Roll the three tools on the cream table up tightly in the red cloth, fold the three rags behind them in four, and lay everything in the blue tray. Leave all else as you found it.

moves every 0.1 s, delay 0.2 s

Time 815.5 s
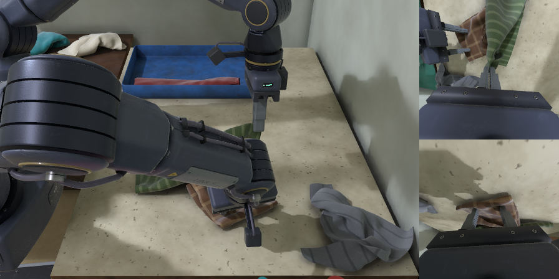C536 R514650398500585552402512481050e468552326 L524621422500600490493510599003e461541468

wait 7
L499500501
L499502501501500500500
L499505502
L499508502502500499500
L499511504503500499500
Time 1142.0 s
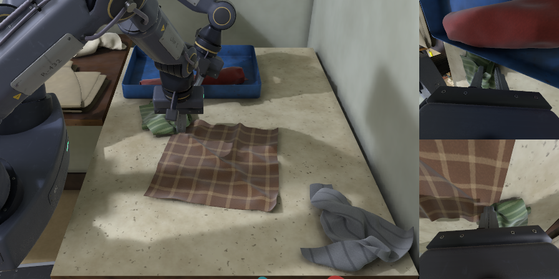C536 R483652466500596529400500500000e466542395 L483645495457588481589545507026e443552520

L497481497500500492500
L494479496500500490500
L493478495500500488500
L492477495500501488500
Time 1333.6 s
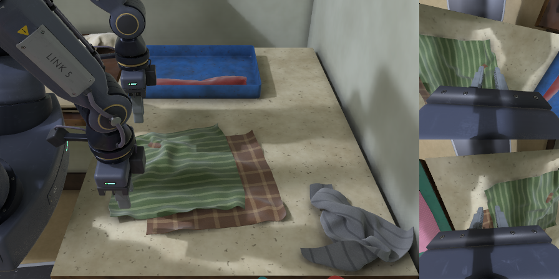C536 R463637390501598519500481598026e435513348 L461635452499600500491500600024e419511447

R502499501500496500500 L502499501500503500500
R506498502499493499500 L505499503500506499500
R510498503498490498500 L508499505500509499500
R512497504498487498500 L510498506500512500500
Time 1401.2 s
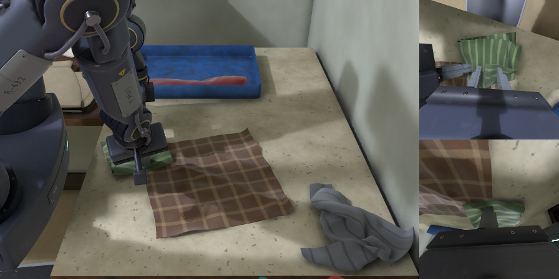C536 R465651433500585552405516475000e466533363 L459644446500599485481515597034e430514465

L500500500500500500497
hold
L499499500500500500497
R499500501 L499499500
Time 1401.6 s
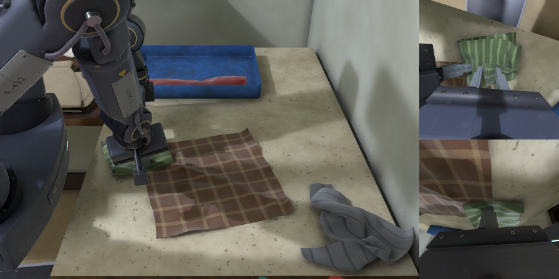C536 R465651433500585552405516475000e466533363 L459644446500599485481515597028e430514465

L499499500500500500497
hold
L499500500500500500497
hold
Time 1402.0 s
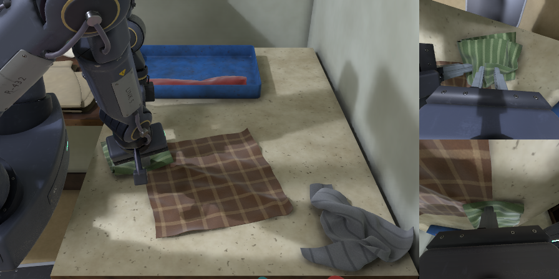C536 R465651433500585552405516475000e466533363 L459644446500599485481515597022e430514465

L499500500500500500497
hold
L499499500500500500497
hold
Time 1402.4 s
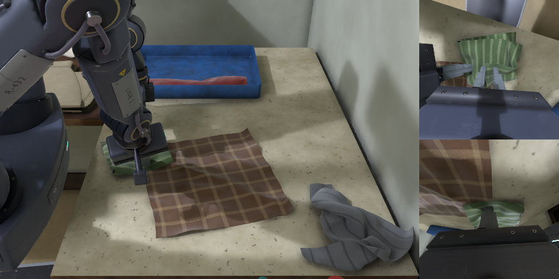C536 R465651433500585552405516475000e466533363 L459644446500599485481515597016e430514465

L500499500500500500497
hold
L499500500500500499497
hold
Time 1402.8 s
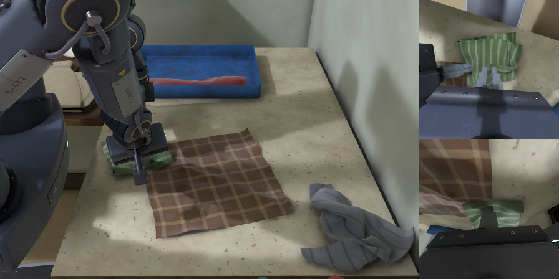C536 R465651433500585552405516475000e466533363 L459644446499599485481515597010e430514465

L499499500500500500497
hold
hold
hold
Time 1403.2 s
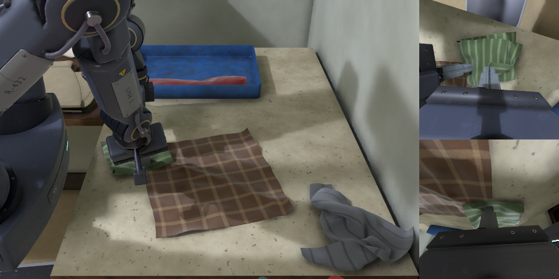C536 R465651433500585552405516475000e466533363 L459644446500599485481515597002e430514465

hold
L499500500500500500506
hold
hold
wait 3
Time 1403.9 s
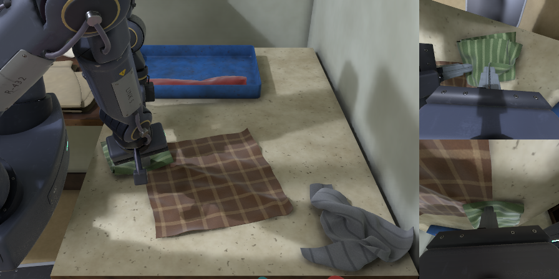C536 R465651433500585552405516475000e466533363 L459644446500599485481515597002e430514465

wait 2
L500499500500501499500
L500498501500503499500
L500496503500507499500
L501495504501511499500
L502494505501514498500
L503494505500515497500
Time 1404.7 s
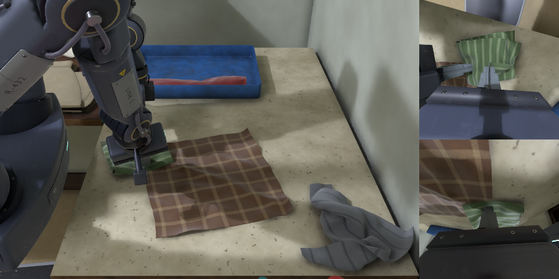C536 R465651433500585552405516475000e466533363 L460643447500599485490515598002e429513466

L503494506500516497500
L503495506500516498500
L503496506499515499500
L502497506499515499500
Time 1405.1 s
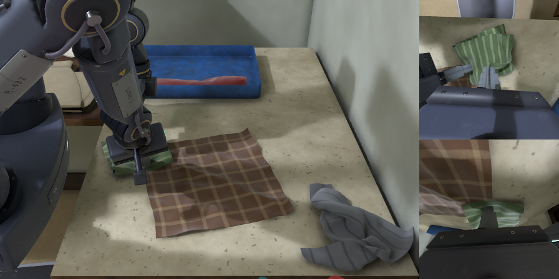C536 R465651433500585552405516475000e466533363 L461641449500599485510515598002e428513470

L502499506498515499500
L502499505498515500500
L503499506498515500500
L503499506498516500500
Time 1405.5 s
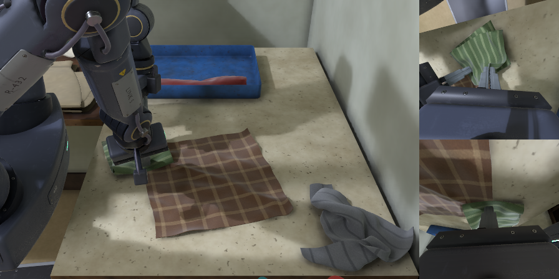C536 R465651433500585552405516475000e466533363 L462640452498599483531517594002e429514475

L503500506498516500500
L502500506498515500500
R499501500 L502500506498515500500
L502501506497515501500
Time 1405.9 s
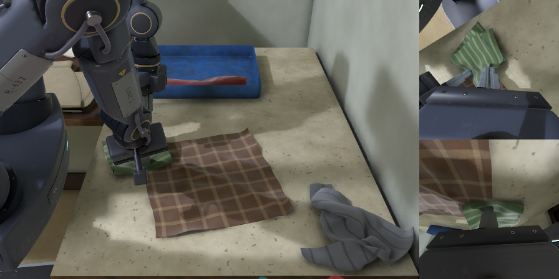C536 R465651433500585552405516475000e466533363 L464640454493598481551519584002e430515480

R499500500 L502503505497516502500
L502505505497516502500
L501505504497515503500
L501506504497516503500
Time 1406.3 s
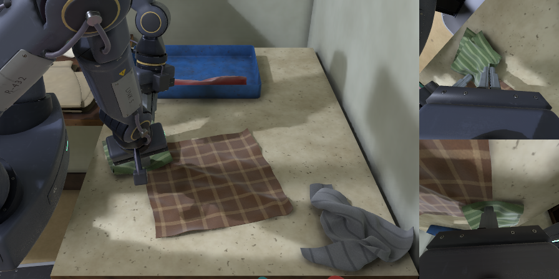C536 R465651433501585552405516475000e466533363 L465641457487597480567524570002e434518484

L501507504497516503500
L501507504497515503500
L501506503497514504500
L501505503498512503500e512509499
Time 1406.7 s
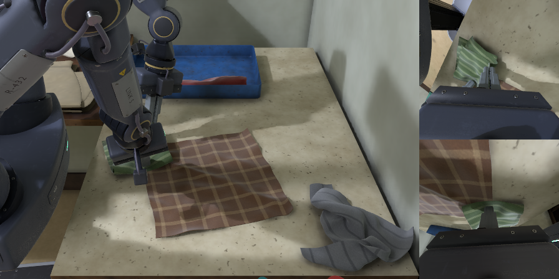C536 R465651433501585552405516475000e466533363 L466644459477595479581530550002e439523486

L500503503499509502500
L499502501499505501500
hold
L500500500500501500500
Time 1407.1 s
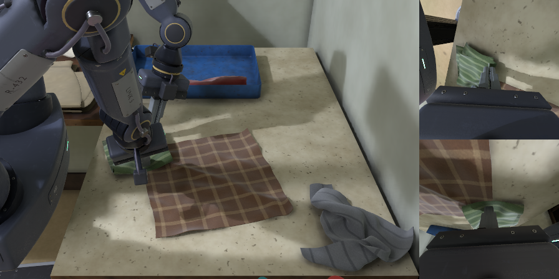C536 R465651433501585552405516475000e466533363 L466646460471594481586534538002e443525486

hold
hold
L499500500500500500522
hold
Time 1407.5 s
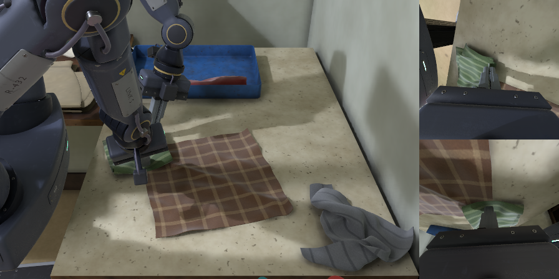C536 R465651433501585552405516475000e466533363 L467646460471594481586534537002e443526486

L499502500
L499503500
L500504501
L502503501
L505502502
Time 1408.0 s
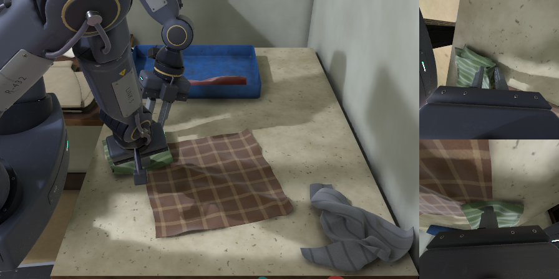C536 R465651433500585552405516475000e466533363 L467647460471594481586535537024e444526486

L507501503
L508501504
L509500504
L510497504
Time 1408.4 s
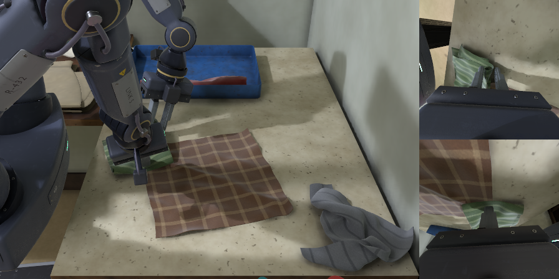C536 R465651433501585552405516475000e466533363 L469648461471594481586535537024e445528487

L511492503501501498500
L511485503503502496500
L510479502504502495500
L510475502504503495500
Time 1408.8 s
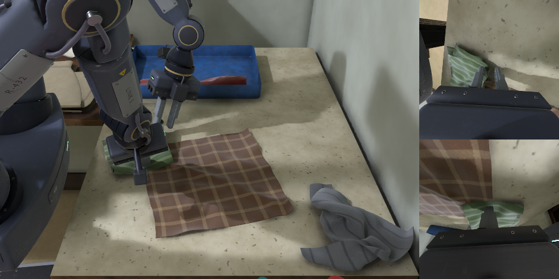C536 R465651433500585552405516475000e466533363 L474646463472594482587533536024e445527486

L509475501504503495500
L506481501504502496500
L503488500503501497500
L501494500
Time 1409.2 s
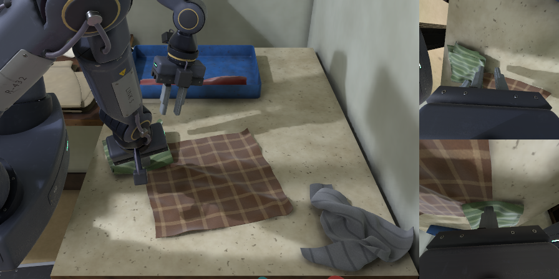C536 R465651433500585552405516475000e466533363 L478637463478597488591525535024e439522484

hold
hold
hold
R500497499500500500540 L500499500500500499520
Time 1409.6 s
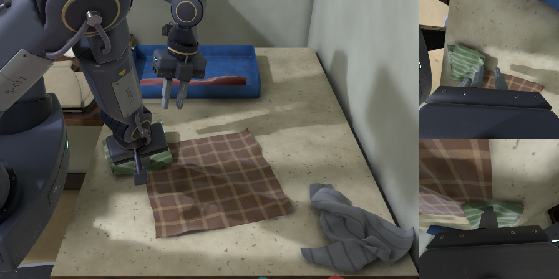C536 R465651433500585552405516475000e466533363 L478635463480597490591522535024e438521484

R500493498500500500540 L502498500
R499486497499500500540 L505497500500500498500
R500480495498500500540 L508496499500500498500
R504476493496500500539 L511495499500500497500
R510476489495500500500 L514495499501501496500
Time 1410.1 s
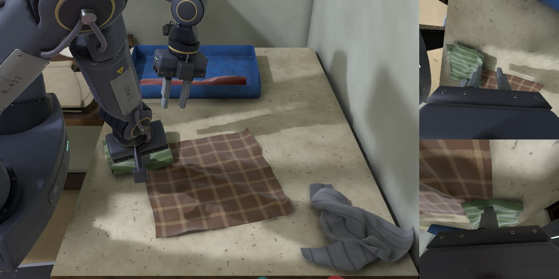C536 R465647432500586551404515475012e462529360 L480634464482598490592521535044e438521484

R520479485493500499500 L518496499502501495500
R530483481492501499500 L522497499502502495500
R539487479491501500500 L524499499502502495500
R543490477490501500500 L526500499503502495500
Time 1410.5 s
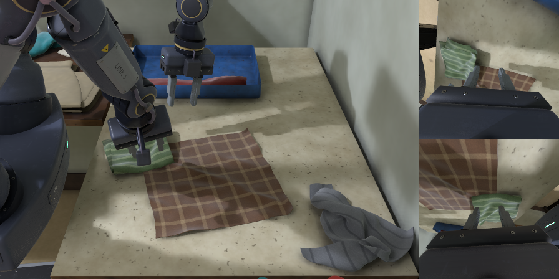C536 R471638427501590544405514474044e456524354 L487632463487599492593515534044e439521483

R545491476489501499500 L526499498504502494500
R546491475489501499500 L526499498504503494500
R544492477490501499500 L525500498503503494500
R544495478490501499500 L525502498502502495500
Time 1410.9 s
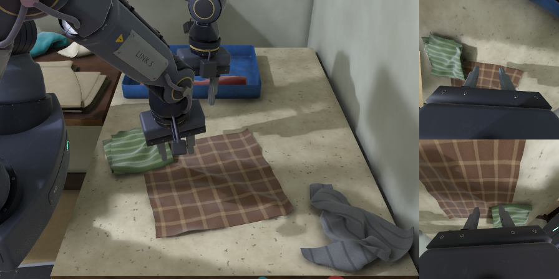C536 R489634417502595531404510473044e456525352 L498632462494600497595507531044e443524479

R543499481491502499500 L524503498502502496500
R541503483492502499500 L522504498501502497500
R539506485492501499500 L520505497
R539507487492501500500 L519506498500501499500
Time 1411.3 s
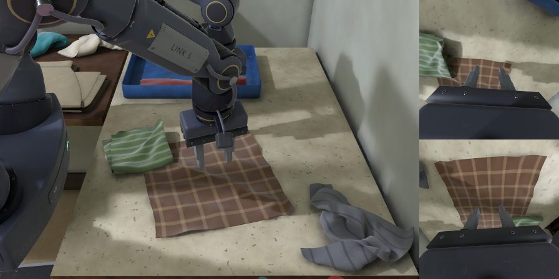C536 R507633409503598519404507474044e461529354 L508633462500600500596500528044e448527477

R538508488493501500500 L518507498500502499500
R537509488493501499500 L518507498500502498500
R533508489494501499500 L517506497500502498500
R528506491495501500500 L514505498
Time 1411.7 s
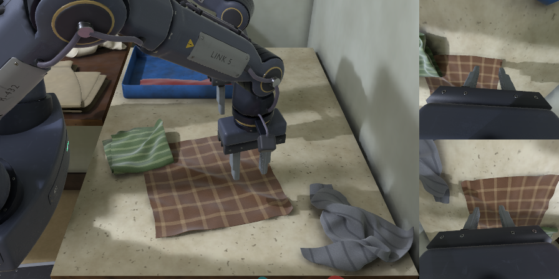C536 R524636403502600508403504475044e469537359 L516636461501600500597499526044e453533476

R521504492496501500500 L510504499
R513503495497501499500 L506502499
R506500498 L502500499500501499500
hold
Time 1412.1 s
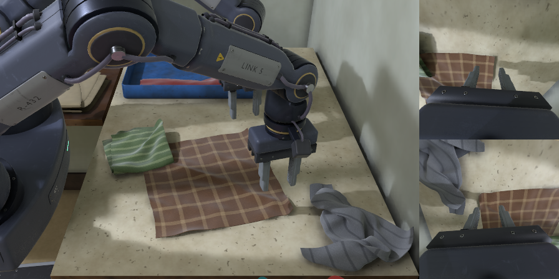C536 R534639399502600501403502476044e473543363 L522638460503600500597498525044e456536475

hold
hold
R499501500 L499502500
R500504501500500501500 L499504500500499501500
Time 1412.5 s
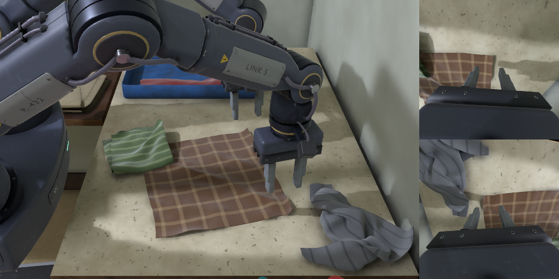C536 R535639399503600500403503476044e474543363 L522638460503600500597497524044e456536475

R501508501 L498509499
R502512502500501501500 L498513498500499501500
R502514501500501501500 L497517498500499502500
R502515501500501501500 L497517499e509511493
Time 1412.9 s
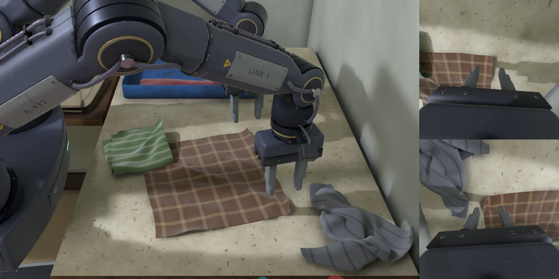C536 R536642399502600500403502477044e475546364 L522642459502600500597498525044e458538474

R501516501 L498516499e508511494
R500515501500501501500 L498514499501500500500
R500512500 L499511500
R500510500500500500500 L499509500
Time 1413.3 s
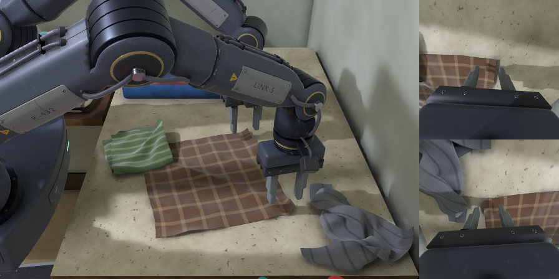C536 R537649400500600500402500478044e478551365 L521650459500600500597500526044e461542472

R499507500 L499506500
R499504500 L499503500
R499501500 L499501500
hold
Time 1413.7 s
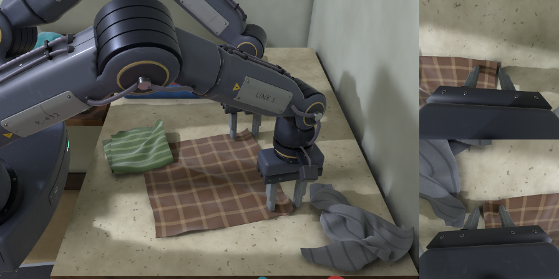C536 R537652400500600500403500478044e479553366 L521652459500600501597500526044e462543472

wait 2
L499500500
R499500500 L499501500
R499502500 L499502500
R499503500 L499502500
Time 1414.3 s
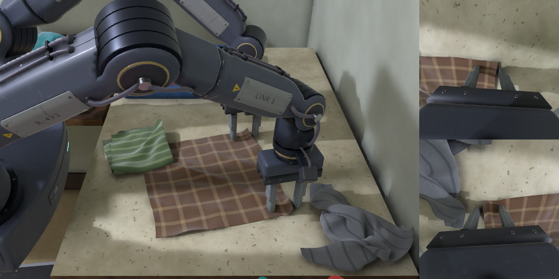C536 R537652400500600500403500478044e479553366 L521652459500600501597500526044e462544472

R499502500 L499502500
R499502500 L499502500
hold
hold
hold
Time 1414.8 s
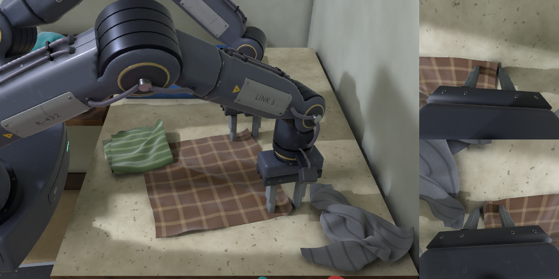C536 R537653400500600500402500478044e479554366 L521653459500600501597500526044e462544472

hold
R499502500500500500493 L499502500500500500493
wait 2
R499502500500500499493 L499502500500500500504
R499502500500500499493 L500502500500500499493
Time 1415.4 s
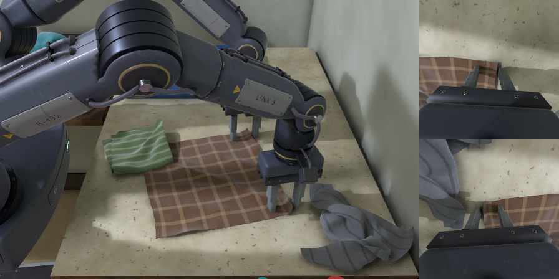C536 R537653400499600500402499478037e479554366 L521653459499600500597501526037e462544472

hold
L499501500
L499501500500500500504
L499502500500500500490
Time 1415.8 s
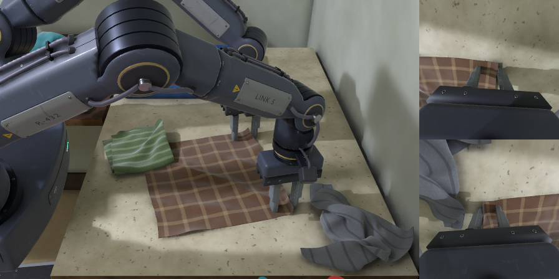C536 R537653400500600500402500478030e479554366 L521653459500600500597500526031e462544472

R499501500 L499502500500500500490
L499502500500500499497
hold
R499502500 L499501500
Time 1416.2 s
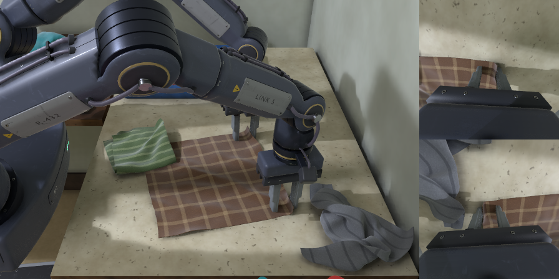C536 R537653400500600500402500478030e479554366 L521653459499600500597500526021e462545472

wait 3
L499502500
R499501500
hold
hold
R499502500500500500493 L498502500500500500493
hold
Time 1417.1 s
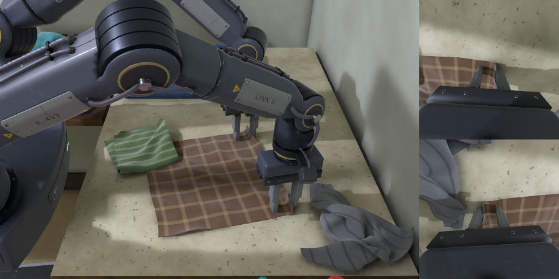C536 R537653400500600500402500478030e479554366 L522653459500600500597500526029e462544472

hold
L499502500500500500504
R499501500500500500493 L499502500500500500493
R499502500
R499502500500500500493
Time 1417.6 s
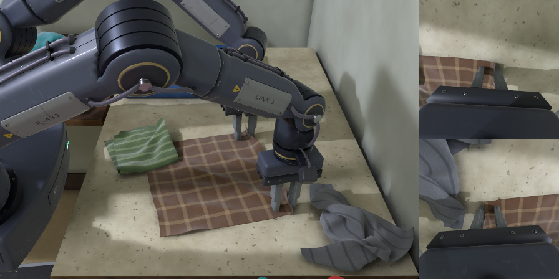C536 R537653400500600499402499478016e479554366 L521653459499600501597501526023e462545472

L499501500500500499493
R499502500501500500497 L499502500
L499502500500500500496
R499502500500500499497
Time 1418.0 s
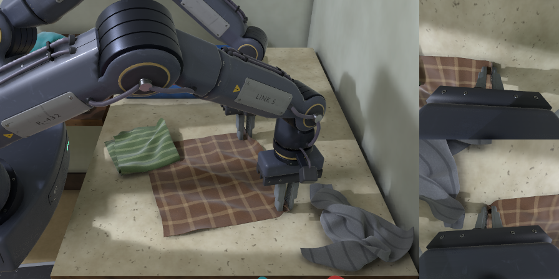C536 R537653400499600500402499478004e479554366 L522653459500600501597500526011e462544472

L498504500499500500497
L498503500
L498503501500500500500
hold
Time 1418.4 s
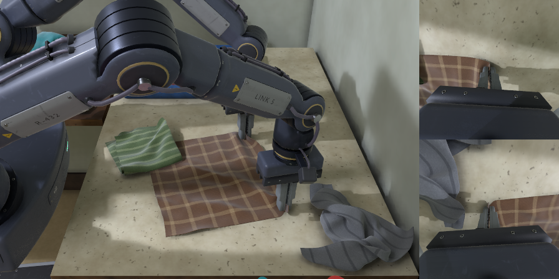C536 R537653400500600500402500478002e479554366 L522652459500600500597500526005e462544472

R499502500500499500504 L498503501
L498502501500500500504
R499501500
hold
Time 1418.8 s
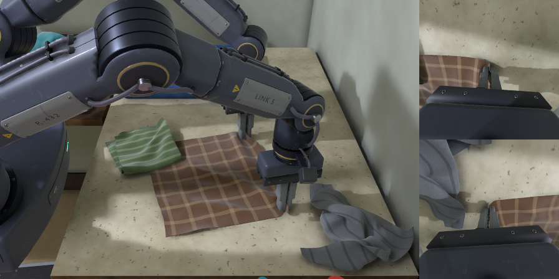C536 R537653400500600500403500477002e479554366 L522652459500600500597500526004e462544472

R499502500
hold
hold
L498502501
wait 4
R499501500
R498499500 L498501500
R498497500 L498498500
R498492499 L498494501
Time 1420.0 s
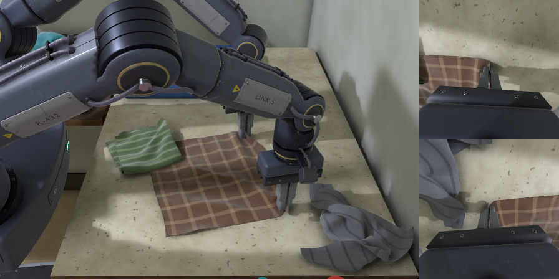C536 R537653400500600500403500477002e479553366 L522652459500600500597500526004e462544472

R498486499 L497490501500501500504
R496482499500499500500 L496485500500501499504
R494479498500499499500 L494481499500501498500
R492478497500499497500 L491479499500500497500
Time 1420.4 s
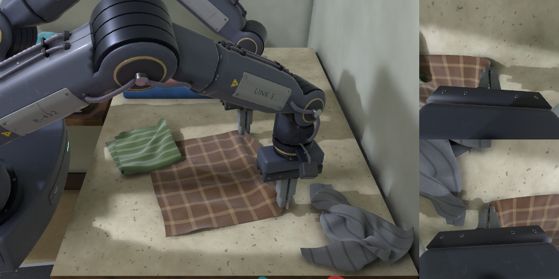C536 R536648400500600500403500477002e477550365 L521648459500600500597500525002e460541473

R489477496500499496500 L489478498500500496500
R485477496500500495500 L486477497500501494500
R483476496500500493500 L484477497500501493500
R482478496500500493500 L483478496500501493500
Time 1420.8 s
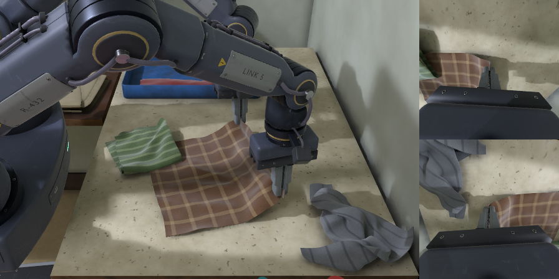C536 R532639398506600500403505476002e471541362 L517639458506600500597494524002e453532473

R482479495500500493500 L482479496500500493500
R481482494500500493500 L480482496500500494500
R479484494500500493500 L479485496500500494500
R477487495500500494500 L478487495500501493500
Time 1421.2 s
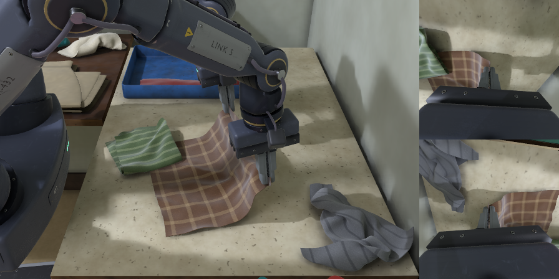C536 R525631396516599500404516476002e462529359 L510631457516599500596484524002e442523474

R476488495500500493500 L477488495500501493500
R478490494500501494500 L478490495500500494500
R481491496500501495500 L481492496500500495500
R486494497499500496500 L486494497500500496500
